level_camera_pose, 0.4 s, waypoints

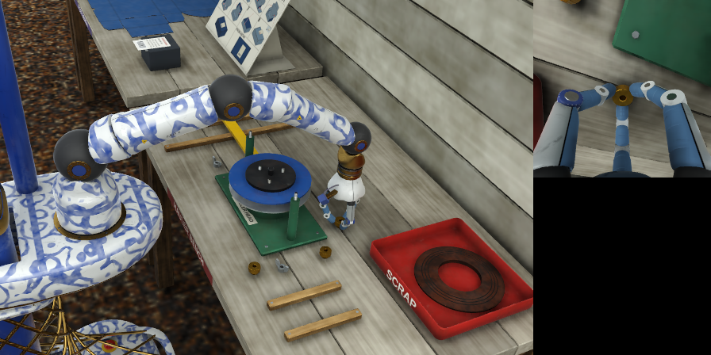R 251 1041 1201, 0 100 0, -26 0 97, 23, tips 0 -18 146, 17 10 146, -17 10 146. Base. Camera 1063, 4 61 79, 100 -6 0
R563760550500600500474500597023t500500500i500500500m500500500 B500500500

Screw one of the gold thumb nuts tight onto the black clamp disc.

R563754550500600500474500597007t500508497i490494496m511493495
